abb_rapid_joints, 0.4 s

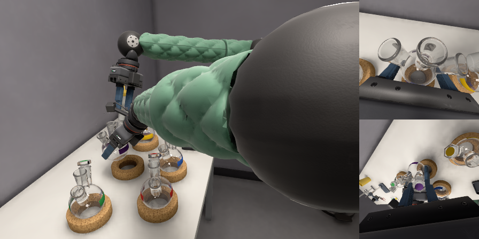R joints 82 23 -73 60 95 -81 53, 1032 -84 211, 5 42 -91, -30 -86 -42, 29. L joints 93 18 -111 76 56 -49 -110, 1038 -16 92, 65 -9 -76, -14 -99 -1, 85. Torso joints 659. Camera 664 521 463, 25 -88 -41, -96 -26 -3
T_ROB_R: MoveAbsJ [82.2,23.2,-72.9,59.9,95.1,-81.1,52.6], vmax, fine, tool0;
T_ROB_R: g_MoveTo 29.0;
T_ROB_L: MoveAbsJ [92.6,18.0,-111.0,75.8,56.2,-48.9,-110.4], vmax, fine, tool0;
T_ROB_L: g_MoveTo 84.5;
Set_torso [658.6];

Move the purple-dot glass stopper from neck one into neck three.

T_ROB_R: MoveAbsJ [80.8,22.1,-72.9,59.2,93.9,-79.8,46.9], vmax, fine, tool0;
T_ROB_R: g_MoveTo 11.2;
T_ROB_L: MoveAbsJ [92.6,18.0,-111.0,75.9,56.1,-48.9,-110.4], vmax, fine, tool0;
T_ROB_L: g_MoveTo 66.4;
